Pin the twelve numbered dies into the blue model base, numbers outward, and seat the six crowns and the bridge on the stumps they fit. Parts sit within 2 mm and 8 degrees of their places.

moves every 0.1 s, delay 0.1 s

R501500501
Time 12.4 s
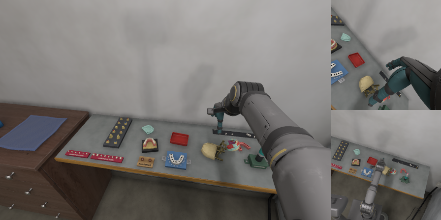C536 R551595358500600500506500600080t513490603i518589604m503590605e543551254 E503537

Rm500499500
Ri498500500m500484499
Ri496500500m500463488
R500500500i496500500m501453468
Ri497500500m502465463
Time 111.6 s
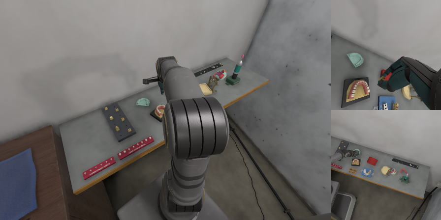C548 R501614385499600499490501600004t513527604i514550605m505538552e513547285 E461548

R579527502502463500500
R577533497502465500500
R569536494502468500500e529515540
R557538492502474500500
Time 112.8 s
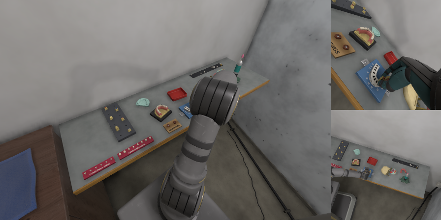C548 R537641387499600501433498574004t513527604i514550605m505538552e522558310 E461548

hold
hold
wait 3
Rt502507498
hold
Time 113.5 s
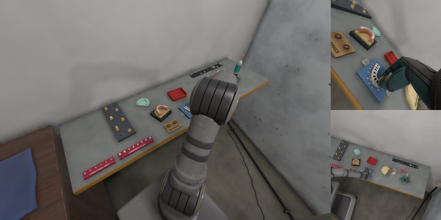C548 R536641387499600501433499574004t513527604i514550605m505538552e522558310 E461548

hold
hold
R500502501
R500504502
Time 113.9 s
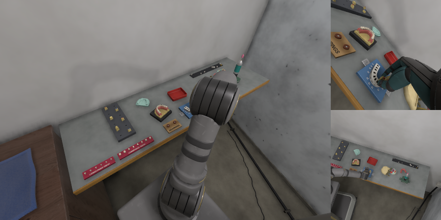C548 R536641387499600501433499574004t514527604i514550605m505538552e522558310 E461548

hold
R500504502
R500504501
R500505500
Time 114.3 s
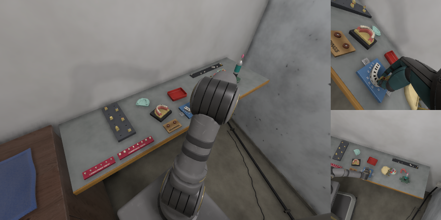C548 R537642387499600501433498574004t514527604i514550605m505538552e522558310 E461548

hold
hold
hold
R500501501
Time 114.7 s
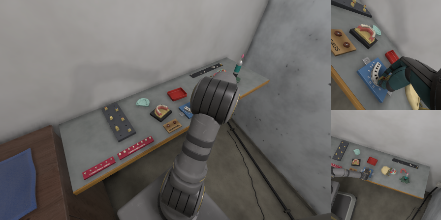C548 R537644387499600501433498574004t514527604i514550605m505538552e523558311 E461548

R500503501
R500504501
R499505500
R499505500
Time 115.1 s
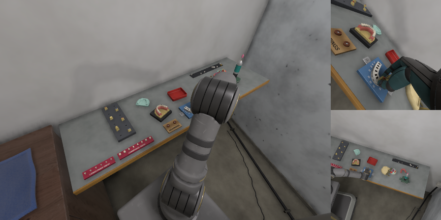C548 R537645387499600501433499574004t514527604i514550605m505538552e523559311 E461548

hold
hold
hold
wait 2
Rt500506498i501493498
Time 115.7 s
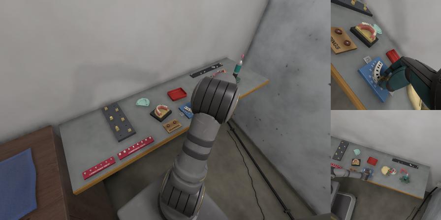C548 R537646387499600501433499574004t514527604i514550605m505538552e523559312 E461548

Rt500502499i500497499
Rt500499500i500501500
hold
Rt500499500i500502500
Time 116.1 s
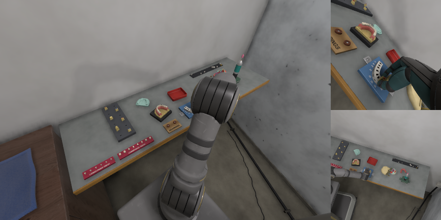C548 R537646387499600501433499574005t513526604i514551605m505538552e523559312 E461548

Rt500498500i500502500
Rt500496500i500504500
Rt500497500i500504500m500499502
Rm500500505
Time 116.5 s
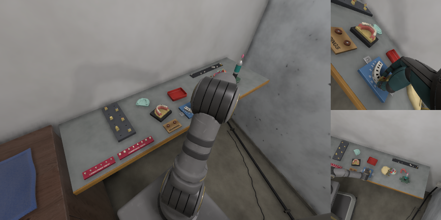C548 R537646387499600501433499574010t513523604i514554605m505538552e523559312 E461548

Ri499502500m500500505
Rm500500505
Rt499500500m500499504
Rm500499503
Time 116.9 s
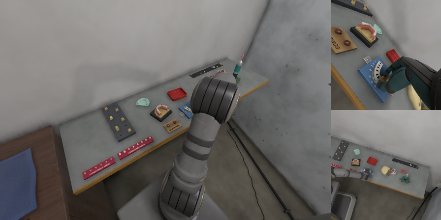C548 R537646387499600501433499574012t513522604i513557605m505537559e523559312 E461548

Rm500500503
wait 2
R500497500
R500493500
R498486501500501500500
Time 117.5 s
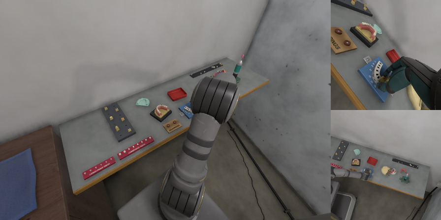C548 R537646387499600501433499574012t512522604i513557605m505536562e523559312 E461548

R494480503500503500500
R484474508500507500500
R472471513500513500500
R455471520500520500500
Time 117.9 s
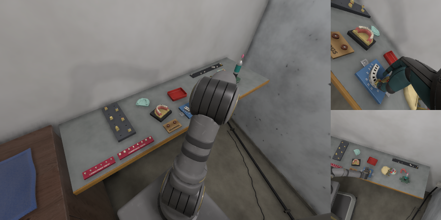C548 R535641388499600501435498576012t512522604i513557605m505537562e521557310 E461548

R441473524500528500500
R430477524500533500500
R424480522500536500500
R424484516500537500500
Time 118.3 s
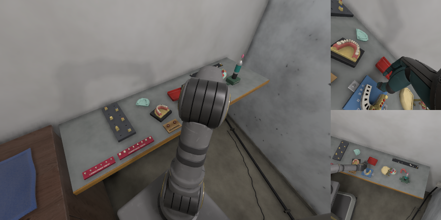C548 R520632394500600500455499590012t512522604i513557605m505537562e514554304 E461548

R426486511501536500500e469496488
R429489505501536501500e468499491
R429493499502535501500
R429496493502536500500
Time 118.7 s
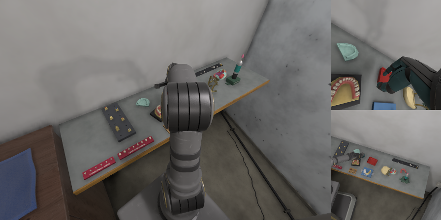C548 R496628398500600500496500600012t512522604i513557605m505537562e502552300 E461548

R427500485502538499500
R425503477502541499500
R424508468502542499500
R426512460502543500500
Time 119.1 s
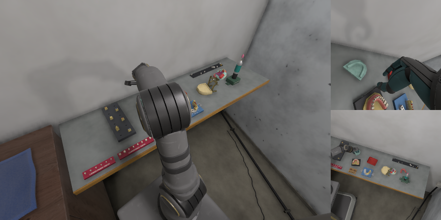C548 R476628395500600500530500596012t512522604i513557605m505537562e494554299 E461548

R430517454501540500500
R436520451501538500500
R447522454500532500500
R458522460500526500500
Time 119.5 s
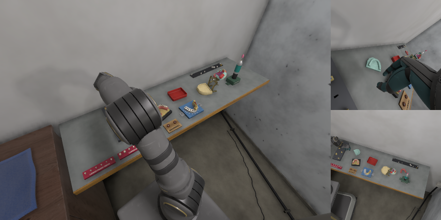C548 R460629379501600501567499575012t512522604i513557605m505537562e485555296 E461548

R472519472500517500500
R484515483500510500500
R493509492
hold
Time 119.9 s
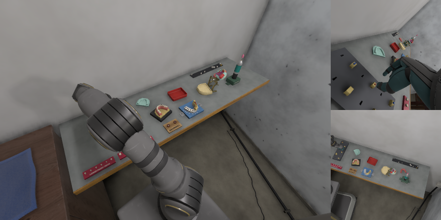C548 R449636368501600501582498557012t512522604i513557605m505537562e476561296 E461548

hold
hold
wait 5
R500504501
R500508501
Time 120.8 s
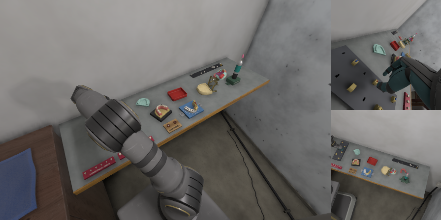C548 R448636368501600501583498556012t512522604i513557605m505537562e476561296 E461548

R501515501
R501520500
R501521500
R501518500
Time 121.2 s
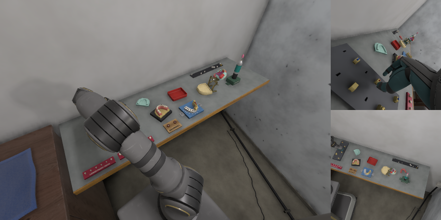C548 R448640368501600501583498556012t512522604i513557605m505537562e475562296 E461548

hold
hold
hold
hold
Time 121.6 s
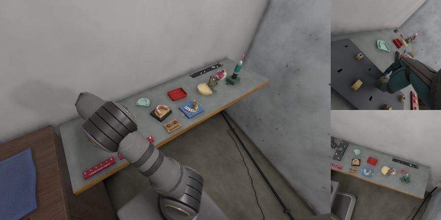C548 R448644368501600501583498556011t512522604i513557605m505537562e473563297 E461548

Rt500502500i500497500
Rt500504500i500495500
Ri500495500
R500500501t500504500i500495500
Rt500504500i501494500
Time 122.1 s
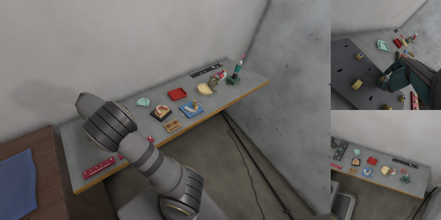C548 R448644368501600501583498556007t513525604i513553606m505537562e473563297 E461548

Rt500504500i501494500
Rt501502499i501496498
Rt501506498i501493497m500500498
Rt501508498i501492497m500500497
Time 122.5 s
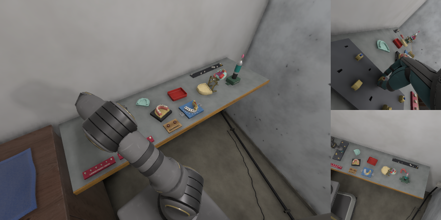C548 R448644368501600501583498556004t513526605i513550606m505537562e473564297 E461548

Rt501508498
Rm500500497
hold
Rm500500497
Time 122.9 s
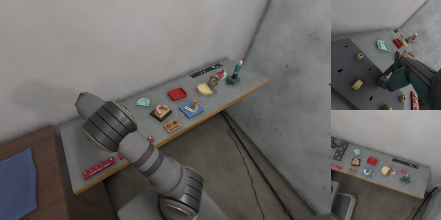C548 R448644368501600501583498556003t513527604i513550605m506537558e473564297 E461548

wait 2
R500497500m500500498
R500494500
R500486500
R502479502m500500498
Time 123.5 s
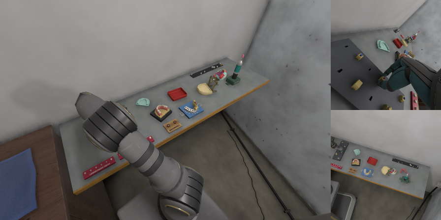C548 R448644368501600501583498556003t513527604i513550605m506537555e473563297 E461548

R506471506500498500500
R512465513500495500500
R523460523500489500500
R533457533500484500500
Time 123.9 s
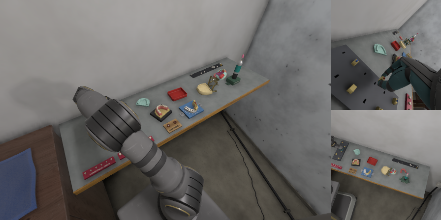C548 R450635370501600501581498558003t513527604i513550605m506537553e478560296 E461548

R544457540500479500500
R552458544500475500500
R560461545500471500500
R567465542500469500500
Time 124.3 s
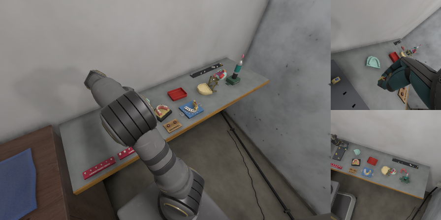C548 R460624380501600501570499572003t513527604i513550605m506537553e486555296 E461548

R573471537500467500500
R577477530500465500500
R581486522501464500500
R583494514501463499500
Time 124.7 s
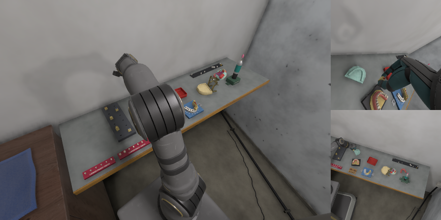C548 R481614392500600500542500591003t513527604i513550605m506537553e500550295 E461548

R583503505501464499500
R582511498501465499500
R580519490501467500500
R577526484501468500500
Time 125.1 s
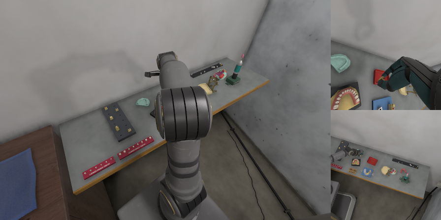C548 R501617397500600500505500600003t513527604i513550605m506537553e504551295 E461548

R572532478501470500500
R566535476502472500500
R554537478502477500500
R541537482502483500500
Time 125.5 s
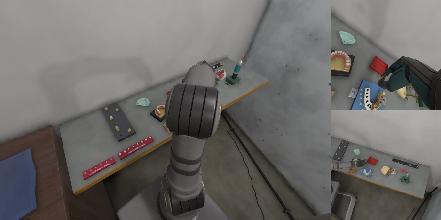C548 R524626391499600500474500597003t513527604i513550605m506537553e509552298 E461548

R526534488501489500500
R514530493
R506523497
R501517499
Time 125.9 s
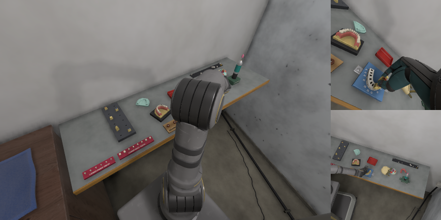C548 R534637386499600501460498592003t513527604i513550605m506537553e512554304 E461548

hold
hold
hold
hold
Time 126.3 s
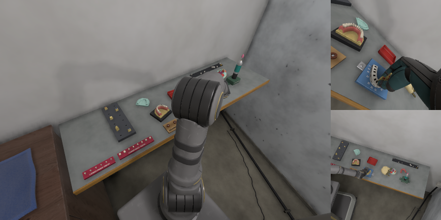C548 R535641386499600501459498591003t513527604i513550605m506537553e512555306 E461548

R500500501
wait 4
R500501500500499500500
R500503500
R500504501
R500504501500499500500
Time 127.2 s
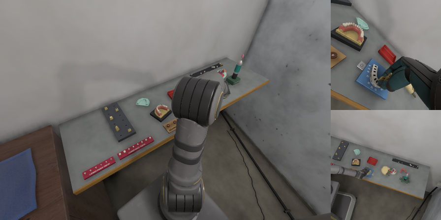C548 R535642386499600501459498591003t513527604i513550605m506537553e512555307 E461548

R500504501
R500504501
R500504501
R500503501
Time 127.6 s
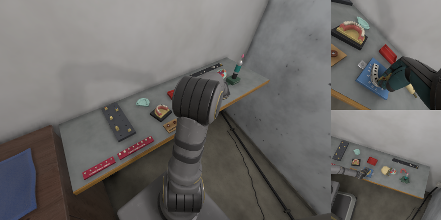C548 R535643386499600501458498591003t513527604i513550605m506537553e513555308 E461548

hold
R500501500
R500501500
R500503500
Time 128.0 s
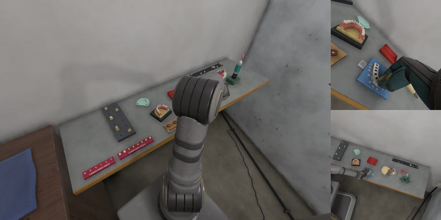C548 R535644386499600501458498591003t513527604i513550605m506537553e513556308 E461548

R500504500
R500506500
R500505500
hold
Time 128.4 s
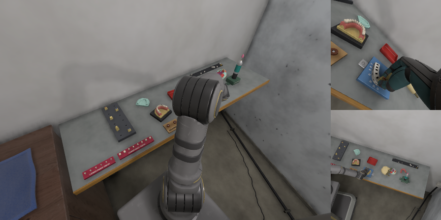C548 R535645386499600501458498591003t513527604i513550605m506537553e513556309 E461548

hold
hold
hold
Rt500504499i501496499
Rt500501500i500499500
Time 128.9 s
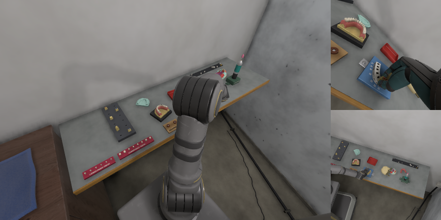C548 R535645386499600501458498591003t513527604i513550605m506537553e513556309 E461548

Rt500499500i500501500
R499500501t500498500i500501500
Rt500498500i500502500
Rt500497500i499502500
